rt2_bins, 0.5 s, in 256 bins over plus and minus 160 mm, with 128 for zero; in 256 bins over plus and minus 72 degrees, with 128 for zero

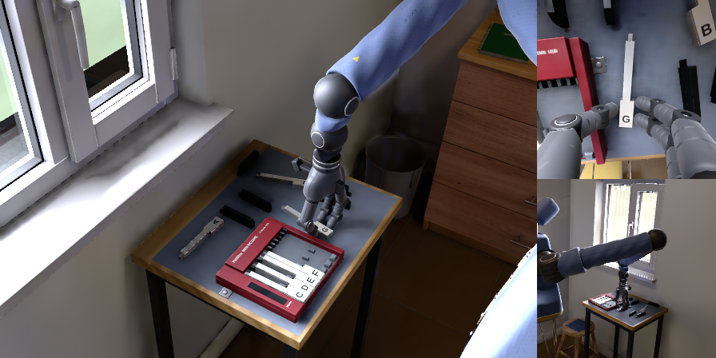R 633 -122 22, 0 1 -100, 3 -100 -1, 26, tips 0 -25 177, 15 24 178, -15 24 178. Base. Camera -25 773 1098, 52 -56 -65, -72 -69 2

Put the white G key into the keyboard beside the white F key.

0 128 128 128 128 128 128 247 128 133 128 128 124 128 128 123 128 128 128 128
